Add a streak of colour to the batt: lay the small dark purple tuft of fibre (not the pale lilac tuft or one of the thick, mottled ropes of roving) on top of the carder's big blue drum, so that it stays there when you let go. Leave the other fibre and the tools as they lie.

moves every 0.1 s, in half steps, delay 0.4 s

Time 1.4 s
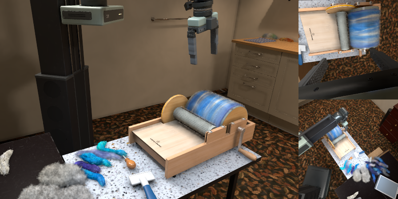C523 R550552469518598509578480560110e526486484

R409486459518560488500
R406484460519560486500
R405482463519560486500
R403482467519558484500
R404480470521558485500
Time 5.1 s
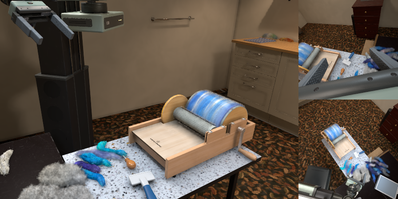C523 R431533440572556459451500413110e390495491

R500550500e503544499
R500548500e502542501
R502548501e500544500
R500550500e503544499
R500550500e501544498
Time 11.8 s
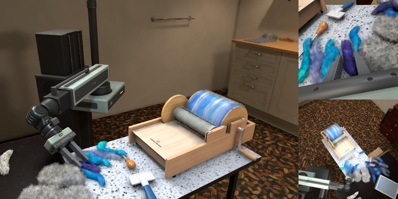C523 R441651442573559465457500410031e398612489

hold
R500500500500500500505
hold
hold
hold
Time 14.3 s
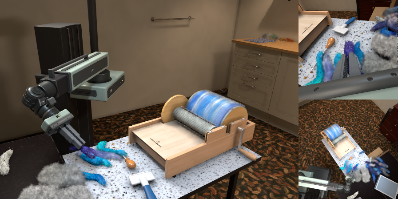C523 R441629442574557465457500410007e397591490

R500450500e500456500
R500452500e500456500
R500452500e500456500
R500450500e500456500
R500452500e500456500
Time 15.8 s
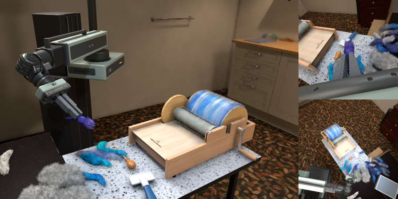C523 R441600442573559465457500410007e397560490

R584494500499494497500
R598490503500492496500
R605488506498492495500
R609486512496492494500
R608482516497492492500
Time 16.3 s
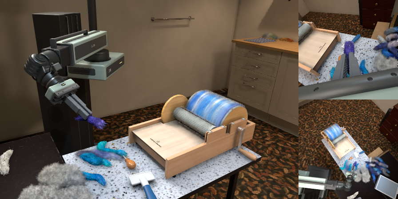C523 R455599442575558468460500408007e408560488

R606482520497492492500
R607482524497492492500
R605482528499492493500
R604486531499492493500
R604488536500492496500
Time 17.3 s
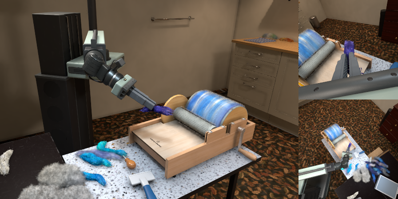C523 R510593454584549477474500403007e446560492

R593496557500492500500
R592496561500492500500
R588498564501492498500
R585500567501492498500
R581498567500492500500
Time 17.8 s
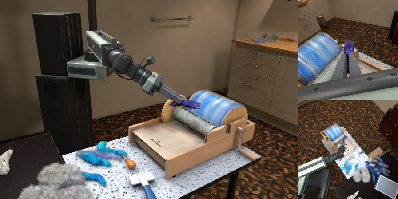C523 R539593469586549484482500402007e472560502

R576498568500492500500
R569500565500492500500
R559504561501494503500
R548510552500496504500
R539516546501496509500
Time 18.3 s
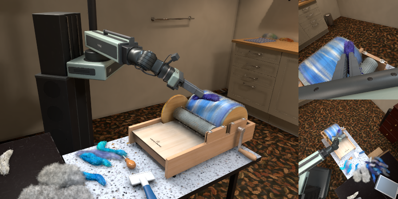C523 R562593487587549490489500401007e490560514

R532520537500496511500
R525520528500496511500
R515518517503498510500
R507514509501498507500
R501508503500498504500
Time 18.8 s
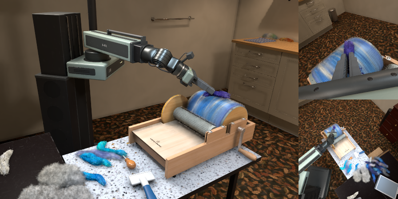C523 R574596500584553494493500400007e500560522

hold
R500500500
hold
R500500500500500500540
R500500500500500500540
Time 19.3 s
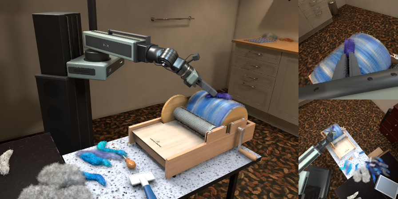C523 R577600503581559495494500400007e506560524

R500500500500500500540
R500500500500500500540
R500498500500500500540
R500498500500500500533
hold
R500500500
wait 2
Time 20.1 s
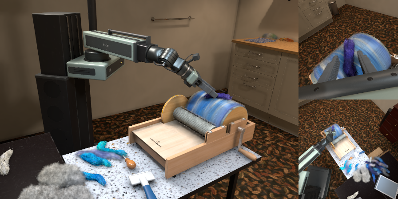C523 R577600503581559496494500400047e506560524

R500498500
R500492500500500496500
R498484499499500493500
R497476497498500488500
R492468493500500485500
R480460485499500480500
R466454478500500478500
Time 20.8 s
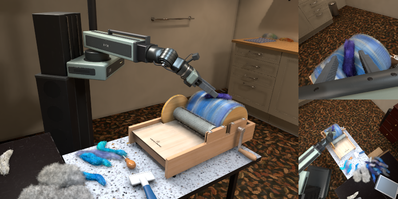C523 R577599503582557495494500400055e505560524

R447460466499500480500
R436468461499500487500
R433478462499500491500
R440488467500500496500
R452496474
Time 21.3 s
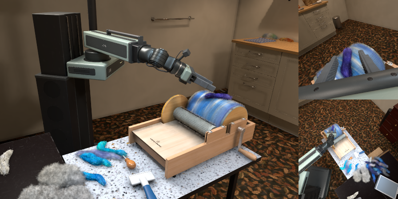C523 R571589499590543495494500400055e497560522

R466498482
R482498491
R493500497
hold
hold
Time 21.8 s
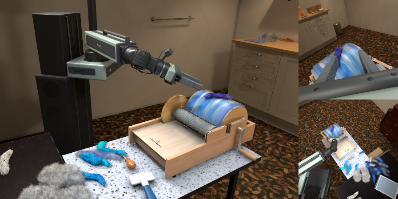C523 R556585490593537495494500400055e482560515

hold
hold
hold
hold
hold
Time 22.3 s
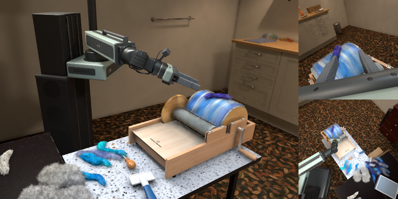C523 R554585490593537495494500400055e479560514

hold
hold
hold
hold
hold
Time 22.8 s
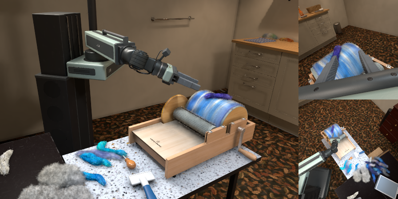C523 R554585490593537495494500400055e480560514

done
